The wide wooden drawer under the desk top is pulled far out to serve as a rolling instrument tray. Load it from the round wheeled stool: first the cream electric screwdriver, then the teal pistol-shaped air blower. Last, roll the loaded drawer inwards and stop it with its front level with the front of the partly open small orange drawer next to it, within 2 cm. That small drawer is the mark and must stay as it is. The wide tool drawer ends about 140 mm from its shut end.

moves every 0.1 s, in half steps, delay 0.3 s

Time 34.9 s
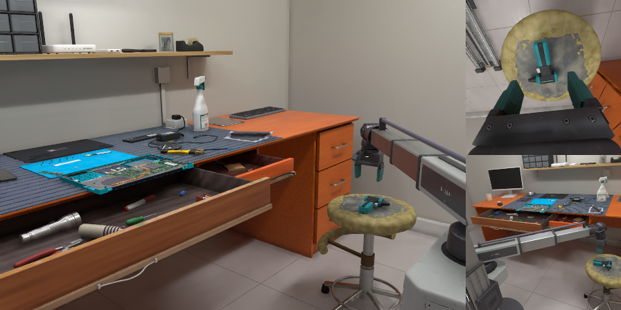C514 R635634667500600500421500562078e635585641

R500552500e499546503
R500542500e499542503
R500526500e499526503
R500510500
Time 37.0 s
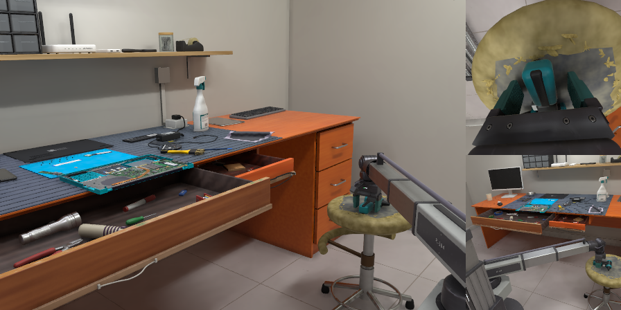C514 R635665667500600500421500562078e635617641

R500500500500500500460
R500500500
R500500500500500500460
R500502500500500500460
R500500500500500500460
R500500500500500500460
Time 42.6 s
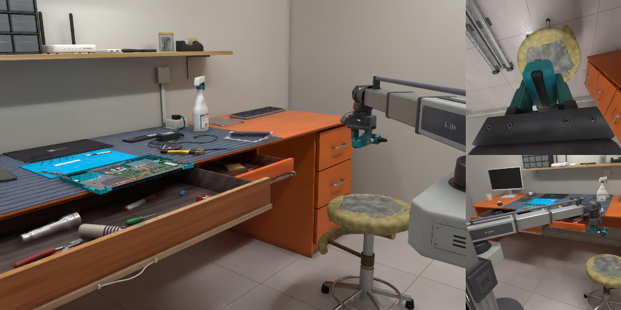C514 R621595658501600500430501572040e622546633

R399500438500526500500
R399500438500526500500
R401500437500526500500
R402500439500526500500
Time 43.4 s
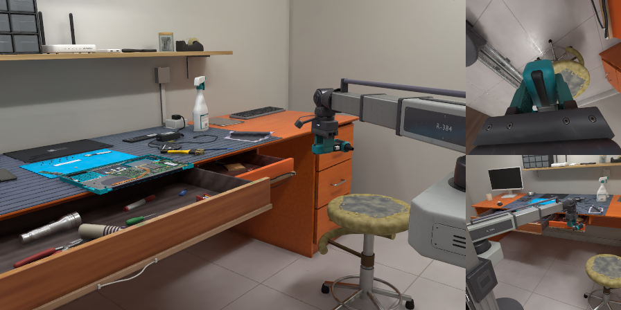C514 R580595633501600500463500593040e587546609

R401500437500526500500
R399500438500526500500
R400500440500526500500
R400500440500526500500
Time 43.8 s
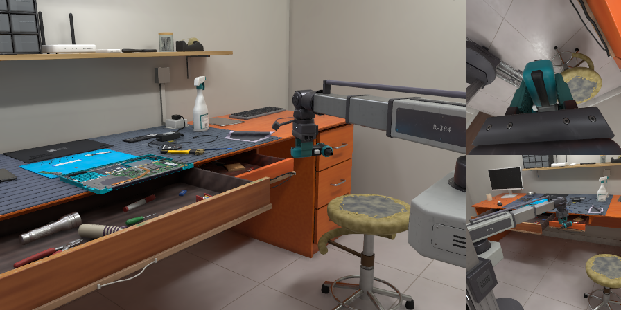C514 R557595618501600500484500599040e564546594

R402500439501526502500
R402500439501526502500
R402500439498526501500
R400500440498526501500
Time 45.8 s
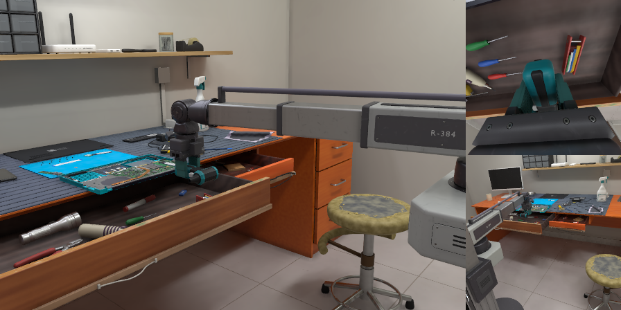C514 R464595562500600500566499576040e485546548

hold
R500504500497500499500
R500514500e499516503
R500530500e498530501
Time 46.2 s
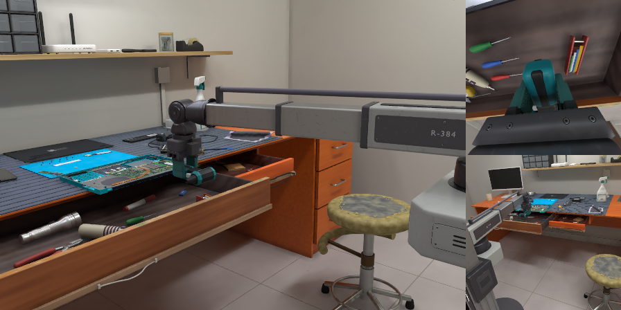C514 R463595561500600501566499575040e484546548

R500544500e500540500
R500556500e500548500
R500558500e500548500
R502558499e500546500
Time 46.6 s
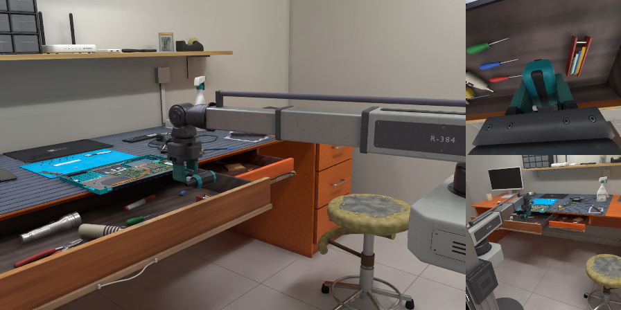C514 R463600561500600500566500575040e484552548

R502558499e500546500
R500558500e500546500
R500558500e497546499
R500558500e500548500
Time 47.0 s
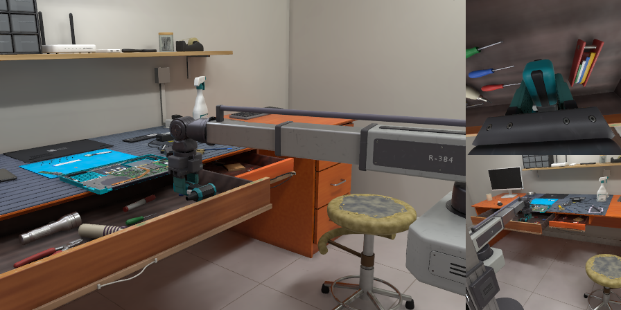C514 R463609561500600500566500575040e484559548

R500552500e500546500
R500540500e500542500
R500522500e500524500
hold
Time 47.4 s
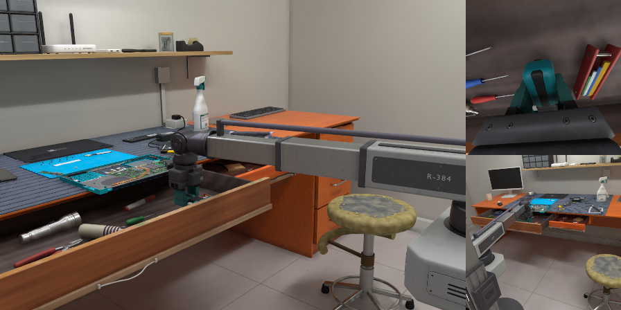C514 R463619561500600500566500575040e484569548

R500498500
hold
hold
hold
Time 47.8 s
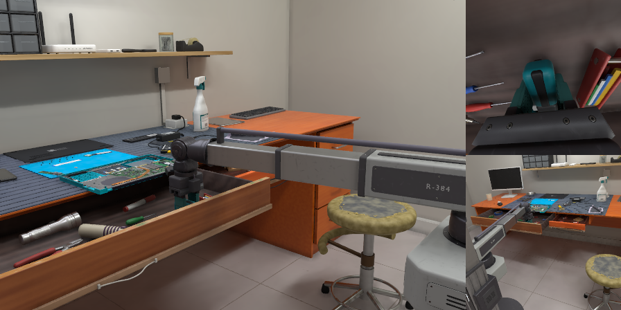C514 R463623561500600500566500575040e484575548

hold
R500502500
R500504500
R500506500
R500498500
hold
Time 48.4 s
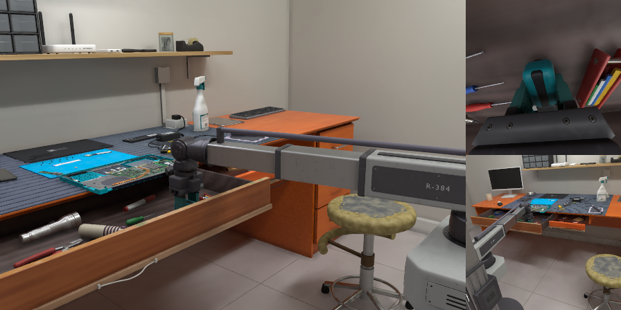C514 R463623561500600500566500575040e484574548

hold
hold
hold
R500502500500500500516
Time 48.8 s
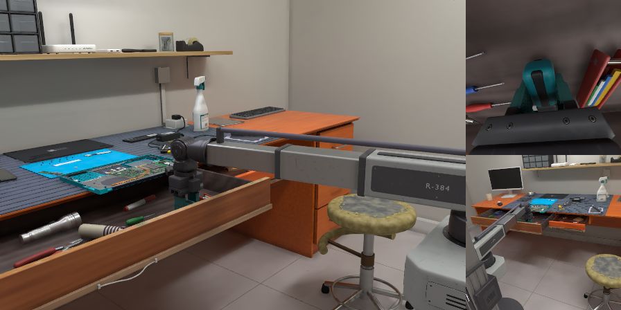C514 R463623561500600500566500575040e484574548

hold
hold
R500500500
hold
hold
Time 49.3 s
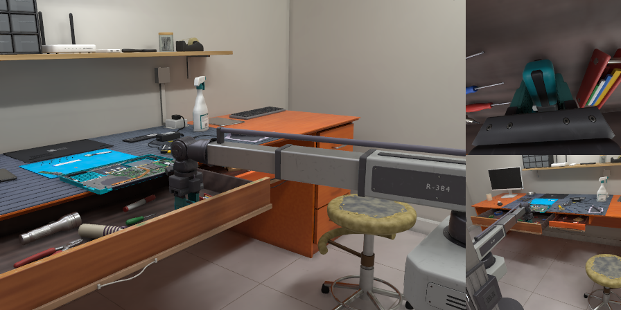C514 R463623561500600500566500575040e484575548

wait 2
R500498500
R500488500e500488500
R500472500e500472500
R500456500e500460500
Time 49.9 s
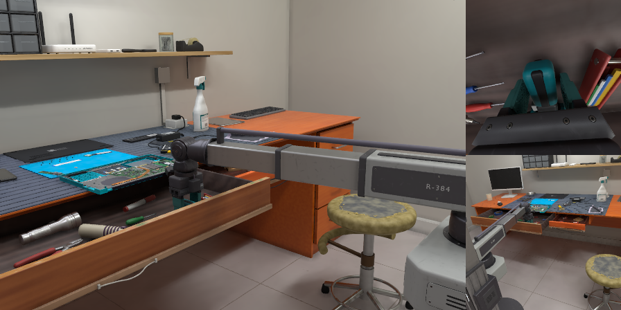C514 R463623561500600500566500575056e484575548

R500444500e500454500
R500440500e500452500
R500438500e500452500
R500440500e500454500
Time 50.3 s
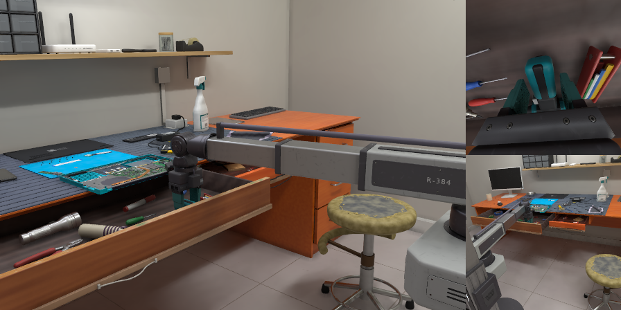C514 R463619561500600500566500575056e484570548

R500440500e500454500
R500446500e500454500
R500456500e500456500
R500474500
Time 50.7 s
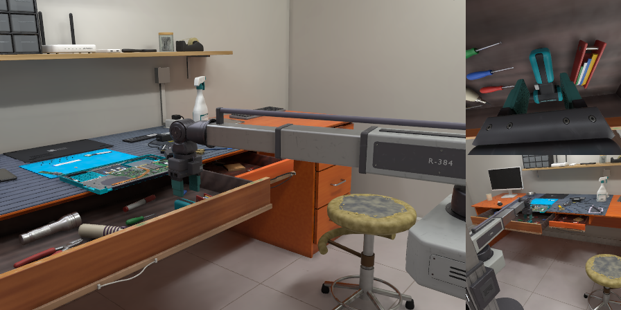C514 R463608561500600500566500575056e484560548

hold
hold
hold
hold
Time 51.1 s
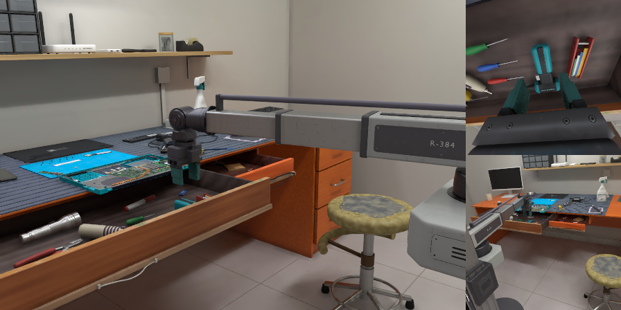C514 R463600561500600500566500575056e484551548

R513500477
R525500451
R537500426
R542500416
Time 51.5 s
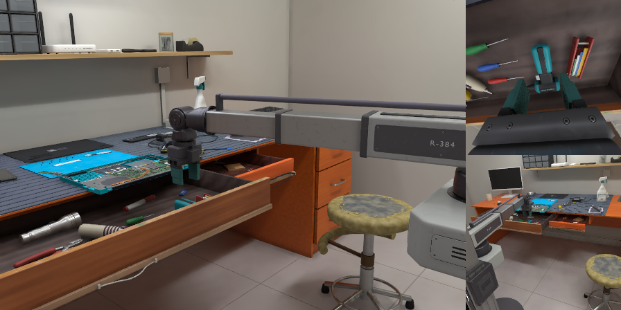C514 R463600561500600500566500575056e484551548

R545500411
R546500408
R546500408
R545500411500502500500
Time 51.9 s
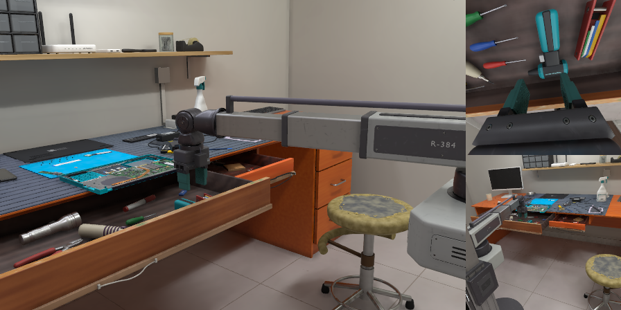C514 R470600546500600500566500575056e491551536

R541500418
R536500429
R527500447
R520500462
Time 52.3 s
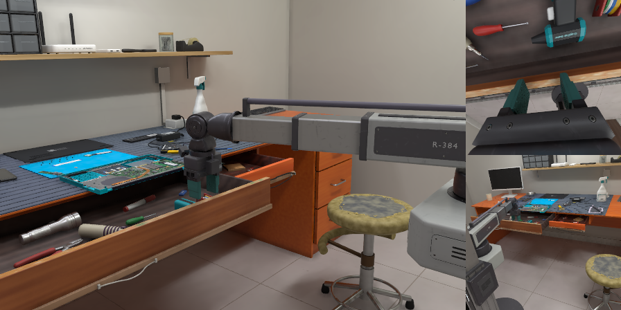C514 R480600527500600500567500574056e501551519

R511500480
hold
R499500498
hold
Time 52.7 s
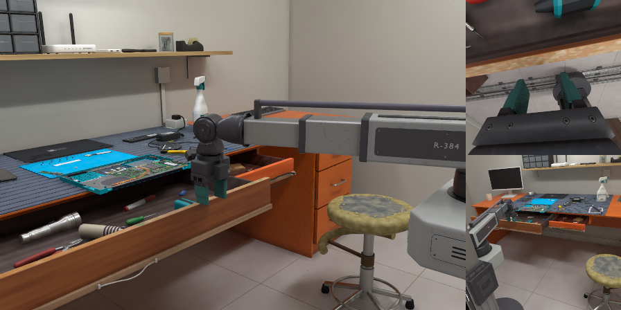C514 R485600517500600500567500574056e508551508

hold
R500506500
R500518500e499518503
R500534500e498534501
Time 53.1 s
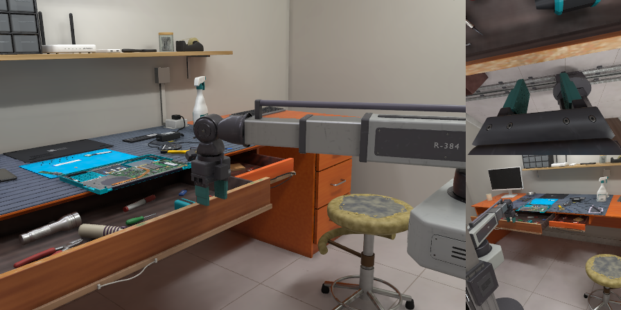C514 R485600516500600500567500574056e508551507

R500544500e498544501
R500540500e498540501
R500526500e498526501
hold
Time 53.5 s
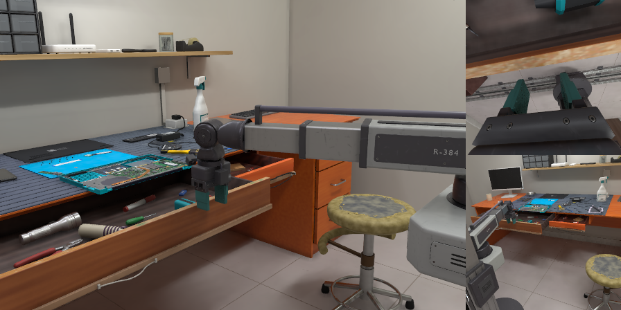C514 R485605516500600500567500574056e508555507

hold
hold
R493500507
R486500512
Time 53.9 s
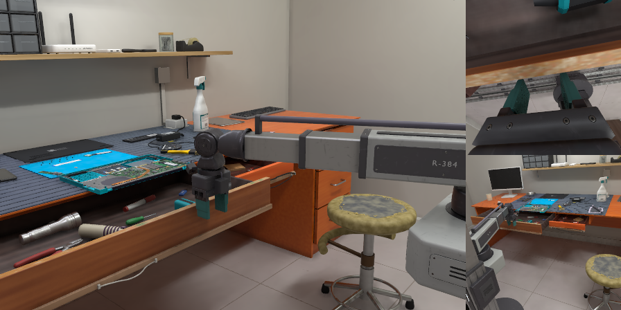C514 R485609516500600500567500574056e508561507

R483500514
R485500513
R486500512
R486500515
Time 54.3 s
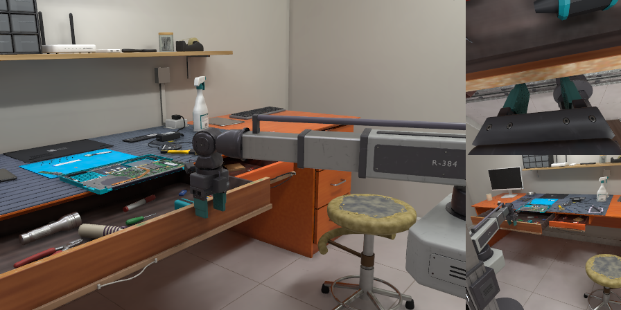C514 R483609518500600500567500574056e507560508

R482500517
R479500519
R474500523
R469500529
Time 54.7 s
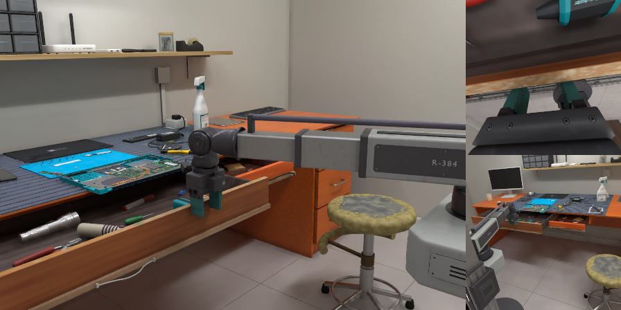C514 R480609520500600500567500575056e504560511

R463500535
R457500539
R452500543
R448500545
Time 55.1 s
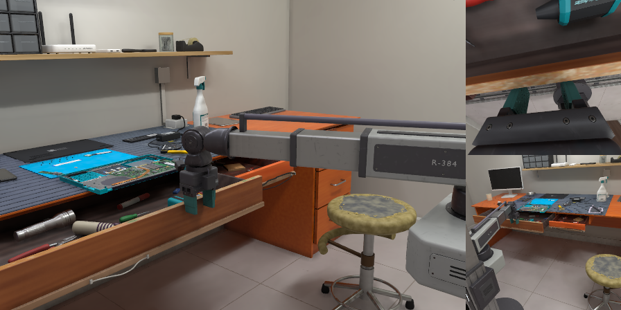C514 R475609525500600500567500575056e499560515

R448500548
R448500548
R450500547
R455500541
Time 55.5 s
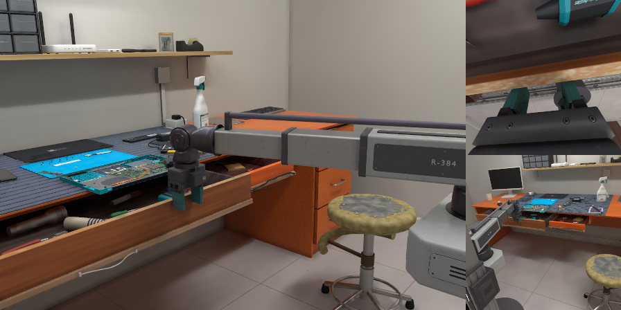C514 R466609533500600500567500575056e490560522

R465500534
R470500528
R479500522
R484500516
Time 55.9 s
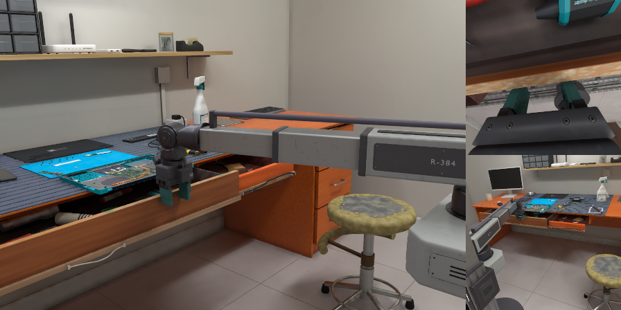C514 R456609542500600500567500575056e480560530

R490500510
R491500508
hold
hold
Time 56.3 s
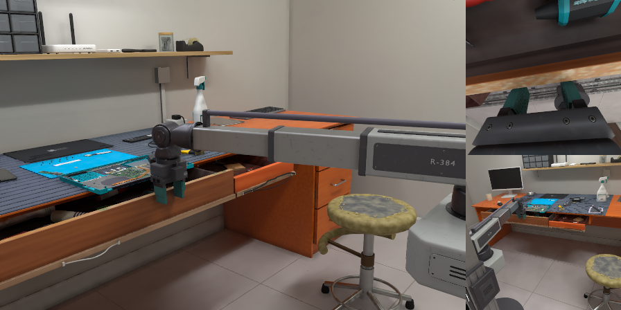C514 R452609546500600500567500575056e475560535

hold
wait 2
R522500483500502500538
R546500461
R569500441
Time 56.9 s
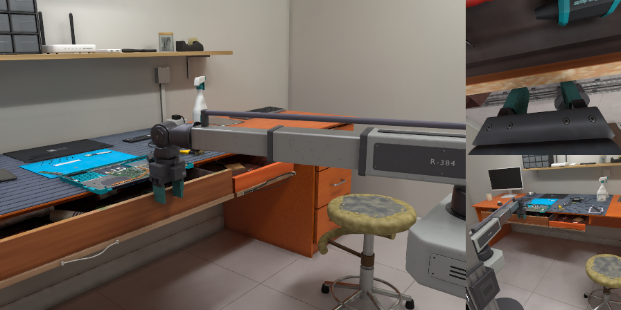C514 R452609546500600500567500575056e474560535

R576500434
R574500435
R566500440
R548500457
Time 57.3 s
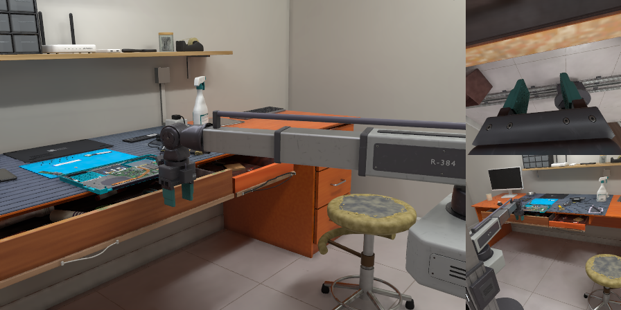C514 R461609538500600500567500574057e482560529

R535500469
R518500483
hold
R500500500
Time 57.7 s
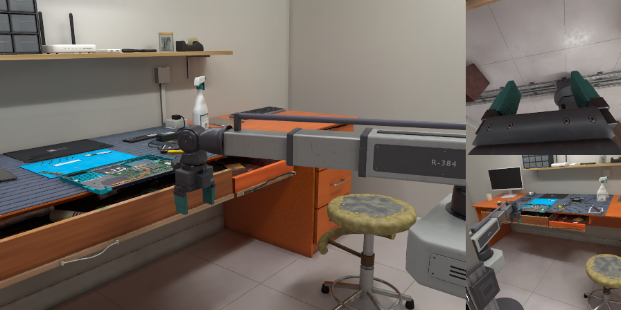C514 R473609527500600500567500574093e496560518

hold
hold
hold
hold
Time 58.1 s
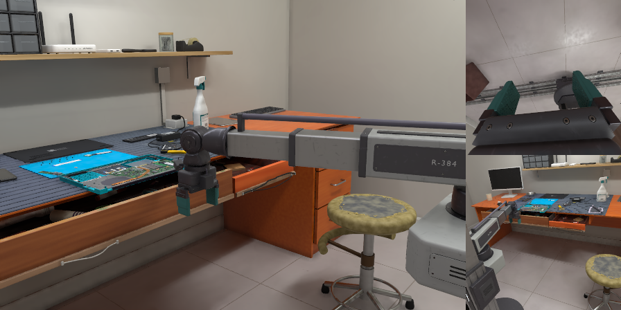C514 R475609526500600500567500574094e498560516

hold
hold
hold
hold
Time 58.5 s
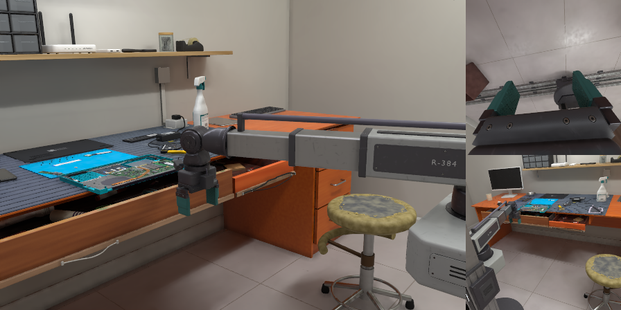C514 R475609526500600500567500574094e498560516

hold
hold
hold
hold
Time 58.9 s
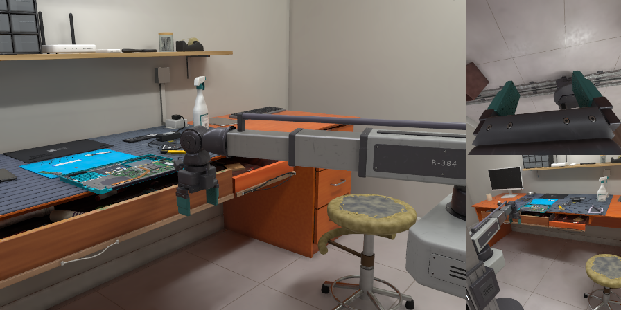C514 R475609526500600500567500574094e498560516

done
